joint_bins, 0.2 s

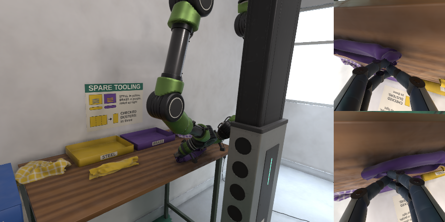R joints -80 -36 95 -47 -86 16, 265 -149 887, 70 26 -66, -19 96 18, 0, tips 0 -5 145, 12 4 147, -12 2 146. L joints -84 -23 89 -45 -92 14, 269 40 886, 70 -29 -66, 21 96 -20, 0, tips 0 2 145, 12 -7 147, -12 0 146. Torso joints 839. Base. Camera -430 777 1344, 73 -66 -21, -66 -75 4

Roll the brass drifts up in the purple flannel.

119 129 126 131 123 135 0 128 128 128 128 128 128 128 128 128 125 128 127 128 126 131 0 128 128 128 128 128 128 128 128 128 128 128 128 128
